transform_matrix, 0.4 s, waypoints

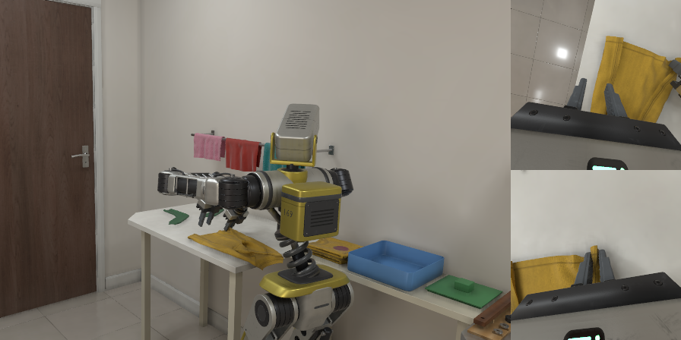R 686 -118 22, 56 11 -82, 21 -98 0, 13. L 535 80 111, 36 9 -93, 24 -97 0, 34. Base. Camera -1170 910 649, 84 -53 -16, -53 -85 4
right matrix: 0.803 0.206 0.559 0.686 0.171 -0.979 0.114 -0.118 0.570 0.004 -0.821 0.022; gripper: 0.013
left matrix: 0.901 0.235 0.363 0.535 0.217 -0.972 0.092 0.080 0.375 -0.004 -0.927 0.111; gripper: 0.034
base: 0.000 0.000 0.000

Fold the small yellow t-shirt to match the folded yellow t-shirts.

right matrix: 0.804 0.202 0.560 0.685 0.168 -0.979 0.111 -0.113 0.571 0.005 -0.821 0.021; gripper: 0.005
